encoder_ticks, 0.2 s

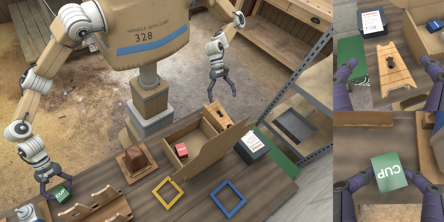R joints -16 45 28 70 -49 -17 128, 330 -623 34, 57 -4 -82, -7 -100 0, 44, tips 0 -30 146, 0 30 146. L joints 20 51 -62 134 3 -68 149, 383 196 177, 72 -20 -67, -26 -96 0, 110, tips 0 64 146, 0 -63 147. Torso joints 706. Base. Camera 710 -394 896, -46 35 -81, 56 82 4
1871,2559,2364,2848,1485,1859,3500,44,0,-30,146,0,30,146,2277,2629,1342,3578,2081,1279,3746,110,0,64,146,0,-63,147,706,0,0,2048

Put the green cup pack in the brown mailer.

1798,2552,2442,2979,1438,1825,3576,29,0,-17,142,0,12,141,2277,2630,1343,3578,2082,1279,3746,110,0,64,146,0,-63,147,706,0,0,2048
